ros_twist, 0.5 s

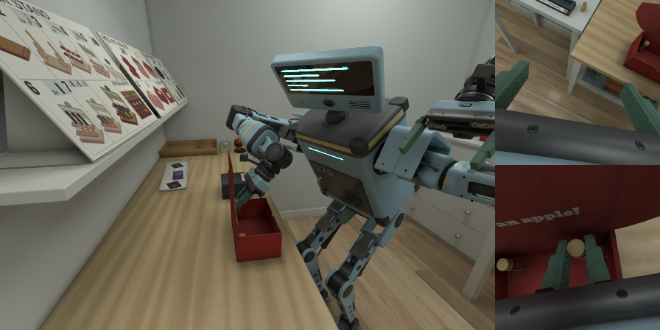R 541 -19 98, 64 -19 -74, -28 -96 0, 18. L 285 375 338, 74 0 -67, -5 -100 -5, 110. Base. Camera 812 566 478, -44 -83 -35, -88 47 -1

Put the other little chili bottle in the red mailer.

right_twist: {linear: {x: 0.005, y: -0.002, z: -0.084}, angular: {x: 0.00, y: 0.00, z: 0.02}}
right_gripper: {position: 0.030}
left_twist: {linear: {x: 0.000, y: 0.000, z: 0.000}, angular: {x: 0.00, y: 0.00, z: 0.00}}
left_gripper: {position: 0.110}
cmd_vel: {linear: {x: 0.000, y: 0.000}, angular: {z: 0.000}}
